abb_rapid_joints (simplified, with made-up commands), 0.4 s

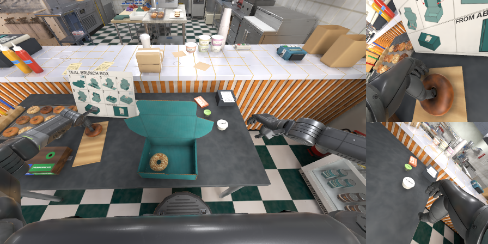R joints 45 88 -68 122 39 -33 51, 411 -360 157, 17 3 -99, 97 16 17, 60, tips 15 10 124, 21 84 126, 4 84 125, -12 85 122, -27 87 109. L joints 55 56 -74 54 47 -41 60, 545 579 25, 1 1 -100, -74 -67 -2, 54, tips 15 -12 124, 21 -81 125, 4 -81 125, -13 -82 121, -27 -84 109. Torso joints 369. Base. Head -1 51. Camera 68 -1 655, 62 -1 -78, -2 -100 0
T_ROB_R: MoveAbsJ [44.9,87.9,-68.2,122.0,38.9,-33.0,51.3], v10, fine, tool0;
T_ROB_R: g_MoveTo 59.8;
T_ROB_R: Set_thumb [14.9,9.5,124.1];
T_ROB_R: Set_index [21.4,84.5,125.6];
T_ROB_R: Set_middle [3.7,84.1,124.9];
T_ROB_R: Set_ring [-12.4,84.7,121.7];
T_ROB_R: Set_little [-27.2,86.7,108.7];
T_ROB_L: MoveAbsJ [54.9,55.6,-74.5,53.5,47.1,-41.4,60.4], v10, fine, tool0;
T_ROB_L: g_MoveTo 53.6;
T_ROB_L: Set_thumb [14.8,-12.4,124.3];
T_ROB_L: Set_index [21.2,-80.7,124.9];
T_ROB_L: Set_middle [3.6,-81.2,125.2];
T_ROB_L: Set_ring [-12.5,-81.9,121.3];
T_ROB_L: Set_little [-27.4,-84.2,109.4];
Set_torso [368.9];
Set_base [0.0,0.0,0.0];
Set_head [-1.2,51.2];

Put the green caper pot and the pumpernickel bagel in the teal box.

T_ROB_R: g_MoveTo 60.0;
T_ROB_R: Set_thumb [15.0,10.3,124.4];
T_ROB_R: Set_index [21.4,84.4,125.6];
T_ROB_R: Set_middle [3.7,84.6,124.6];
T_ROB_R: Set_ring [-12.1,85.1,121.1];
T_ROB_L: g_MoveTo 40.0;
T_ROB_L: Set_thumb [14.9,-19.3,124.3];
T_ROB_L: Set_index [21.1,-73.1,125.0];
T_ROB_L: Set_middle [3.6,-72.6,125.2];
T_ROB_L: Set_ring [-12.5,-73.3,121.4];
T_ROB_L: Set_little [-27.3,-76.9,109.4];
Set_base [-0.2,0.1,0.0];
Set_head [-1.1,51.2];
